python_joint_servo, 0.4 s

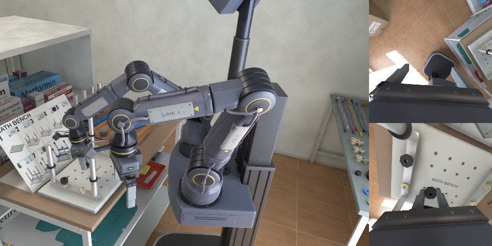R joints -37 68 -40 73 22 61 0, 534 -56 829, -12 -2 -99, 6 -100 1, 29. L joints -9 -11 -19 112 -24 76 21, 299 348 1065, 0 0 -100, 43 -90 0, 110. Torso joints 503. Base. Camera 188 979 1618, -5 -88 -47, -100 1 8
right.servo_j([-0.652, 1.190, -0.703, 1.281, 0.380, 1.057, -0.003])
right.gripper.move(0.029)
left.servo_j([-0.156, -0.198, -0.323, 1.956, -0.423, 1.332, 0.371])
left.gripper.move(0.110)
torso.move(0.503)
base.move(0.000, 0.000, 0.000)

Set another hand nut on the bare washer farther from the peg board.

right.servo_j([-0.731, 1.268, -0.633, 1.167, 0.326, 1.100, -0.106])
right.gripper.move(0.000)
left.servo_j([-0.156, -0.199, -0.323, 1.954, -0.423, 1.335, 0.371])
torso.move(0.502)
